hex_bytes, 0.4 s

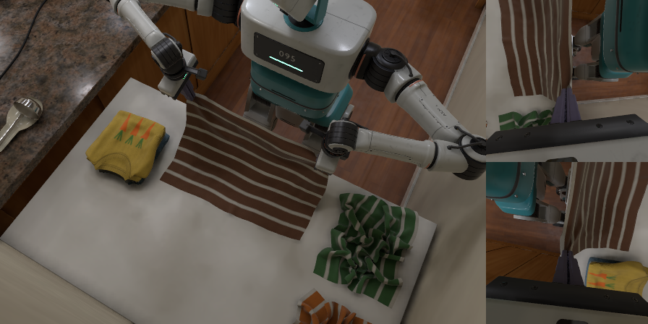R -167 1123 775, 11 98 19, -48 22 -85, 2. L 219 1123 557, -1 97 26, 35 -24 90, 2. Base. Camera 2121, 0 90 44, 100 0 0

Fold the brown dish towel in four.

7E069C9959167FE805F5C7AF95699B70D7D37D8FFF800800800
